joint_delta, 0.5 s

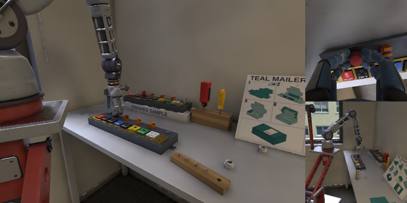R joints 43 47 119 1 14 119, 569 -317 64, 0 0 -100, -96 -30 0, 26, tips 18 -21 146, 18 21 147, -18 21 146, -18 -21 146. Torso joints 513. Camera -221 -188 324, 88 -39 -25, -41 -91 -1

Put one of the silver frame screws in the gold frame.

R518442531488523494498t500501500i500500500m500499500r500501500
